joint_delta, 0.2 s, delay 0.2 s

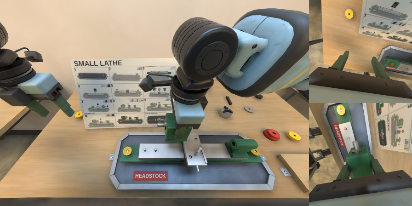R joints 127 26 -78 121 106 -99 7, 363 -65 174, 0 0 -100, 100 1 0, 52. L joints 139 65 -90 123 108 -101 -120, 397 297 192, 1 0 -100, 1 -100 0, 69. Torso joints 395. Base. Head 0 46. Camera 199 0 440, 69 0 -72, 0 -100 0

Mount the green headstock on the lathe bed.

R507368476472486538599490 L499499500501500501501500
